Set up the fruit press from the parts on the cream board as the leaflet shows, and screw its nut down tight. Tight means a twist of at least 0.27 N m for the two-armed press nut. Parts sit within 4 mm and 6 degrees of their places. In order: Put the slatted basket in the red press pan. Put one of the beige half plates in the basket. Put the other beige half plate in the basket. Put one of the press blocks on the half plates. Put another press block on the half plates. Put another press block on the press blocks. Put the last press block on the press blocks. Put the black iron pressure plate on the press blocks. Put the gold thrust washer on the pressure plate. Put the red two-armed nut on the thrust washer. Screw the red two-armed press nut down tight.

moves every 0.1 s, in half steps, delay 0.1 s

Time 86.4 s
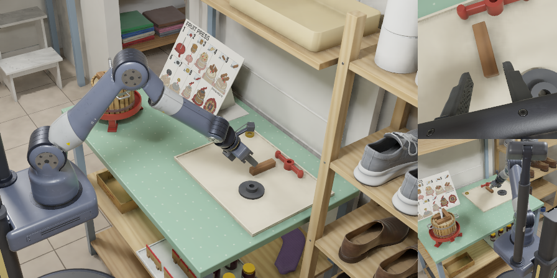C536 R540792626552579533554500416043e448687596

R526544517
R523536514
R515524510
R508510505
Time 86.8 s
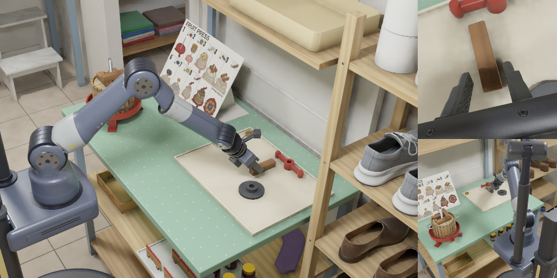C536 R545801629551580532554500416043e454695598

R502502502502500498460
R500500500502500498460
R498500498500500500460
R500500500500500500467
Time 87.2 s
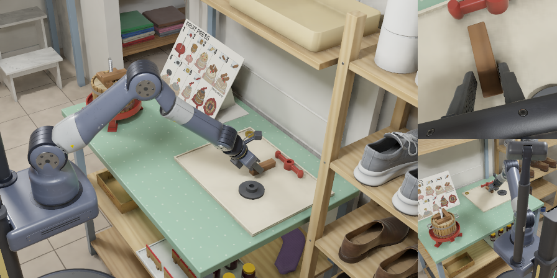C536 R546803630552579533554500416028e456697599

hold
R498498500
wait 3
R498478500
R494456503
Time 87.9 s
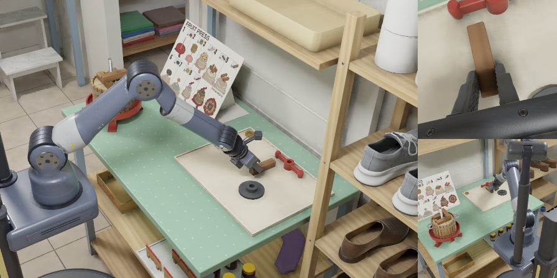C536 R546803630552579533554500416024e456697599

R482438516
R470434533
R454436551
R443440562
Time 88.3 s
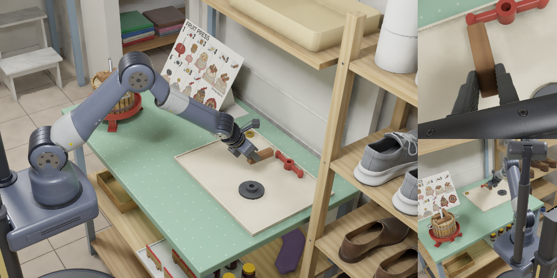C536 R542789635552579533553500415024e447687601

R436446570
R434454571
R434458571
R432460571
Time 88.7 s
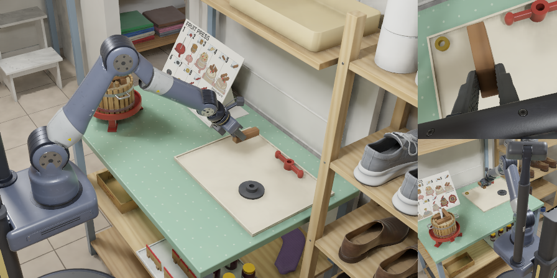C536 R528778651552579532553499415024e434678607

R428464571
R426464572502500500500
R428464571
R426466570
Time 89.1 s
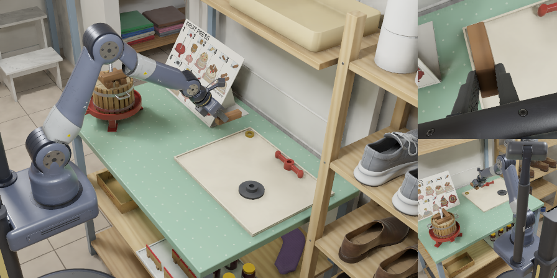C536 R514772664552579532553499415024e426674611

R424468570
R424468568502500502500
R424468568
R424470566
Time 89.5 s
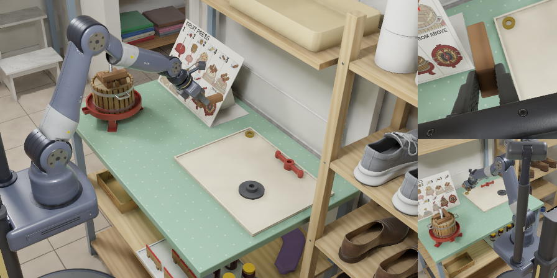C536 R498764680552579532553500415024e415670614

R423468564
R421468564
R421470564
R421472564
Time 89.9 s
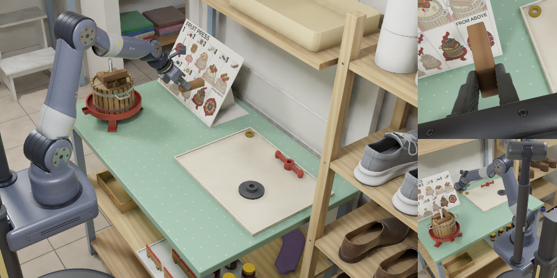C536 R481758695552579532553500415024e407668617

R419472562
R419472560
R417470557
R416474555
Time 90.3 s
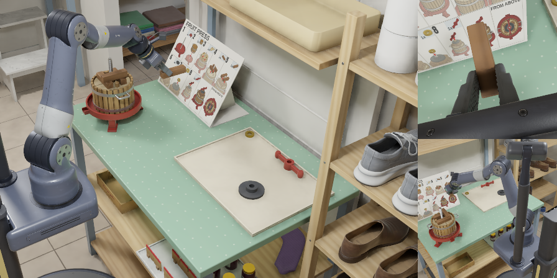C536 R463752709552579532553499415024e400668621

R412474555
R412476553
R410476549502500502500
R409480544
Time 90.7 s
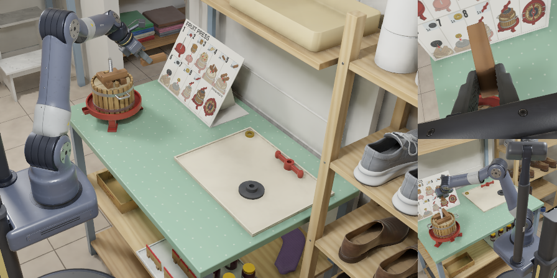C536 R444746721553579532553499415024e393669626

R405484540
R404488532
R402498518
R403508500
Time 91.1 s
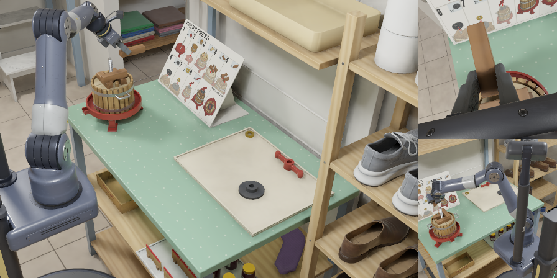C536 R423743730552579532553500415024e387671630

R416524477
R434536459
R459536455
R480528462
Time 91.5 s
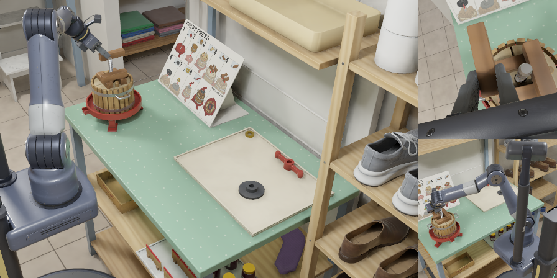C536 R405748726552579532553500415024e380670629

R492516477
hold
hold
hold
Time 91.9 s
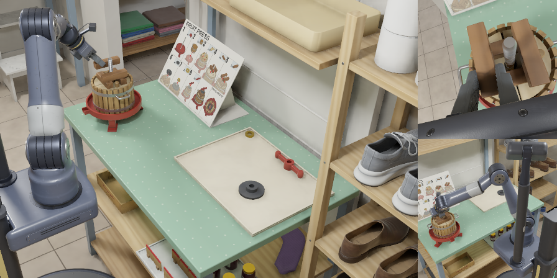C536 R402752721552579532553500415024e379669626

hold
hold
R502498496
R503498494
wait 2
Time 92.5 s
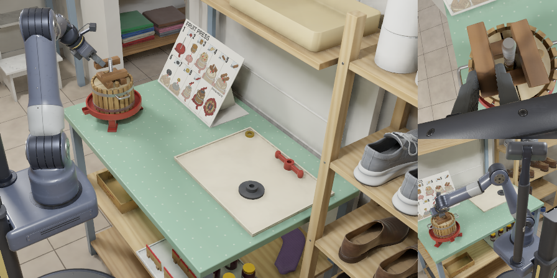C536 R402752721552579532553500415024e379668626

hold
R503512494500498502500
R505526490498498504500
R505528490498498504500
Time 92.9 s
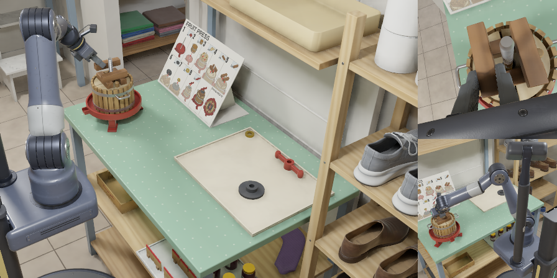C536 R403754720551580532553500415024e379668626

R503522494
hold
R500502498
hold
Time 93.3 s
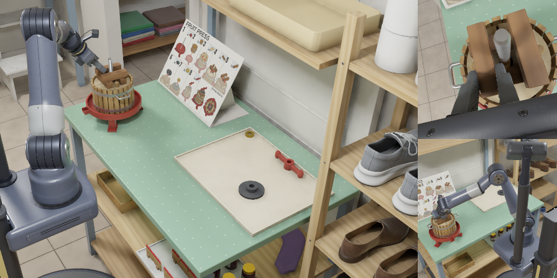C536 R403758720550580532554500416024e380669627

hold
R500500498500500500510
R500500498500500500508
hold
hold
